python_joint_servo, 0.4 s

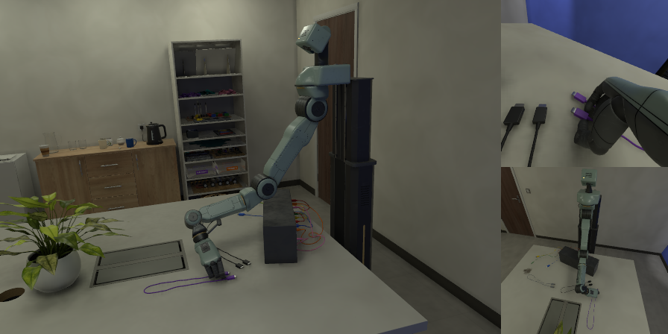R joints -8 32 49 39 -93 -80, 562 198 748, -29 0 -96, -3 100 1, 10, tips 22 36 129, 24 78 131, 8 53 89, -13 48 80. Torso joints 663. Base. Camera 736 1588 1574, -22 -94 -26, -97 24 -5
arm.servo_j([-0.131, 0.553, 0.861, 0.680, -1.619, -1.403])
arm.gripper.move(0.010)
arm.move_thumb(0.022, 0.036, 0.129)
arm.move_index(0.024, 0.078, 0.131)
arm.move_middle(0.008, 0.053, 0.089)
arm.move_ring(-0.013, 0.048, 0.080)
torso.move(0.663)
base.move(0.000, 0.000, 0.000)

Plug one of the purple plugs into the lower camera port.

arm.servo_j([-0.134, 0.534, 0.890, 0.681, -1.628, -1.394])
arm.gripper.move(0.011)
arm.move_thumb(0.023, 0.035, 0.129)
arm.move_index(0.023, 0.077, 0.131)
